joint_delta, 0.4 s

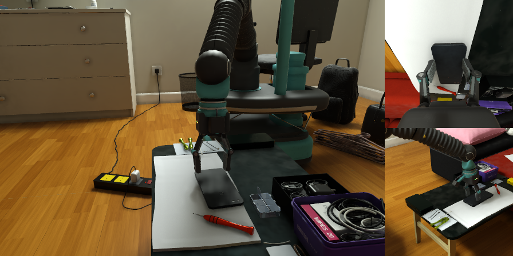R joints -67 61 59 2 52 -28, 354 709 43, 3 14 -99, -100 -6 -3, 59. Torso joints 81. Camera 478 1311 350, -12 -94 -32, -99 13 -2

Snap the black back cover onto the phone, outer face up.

R485490540485349521446
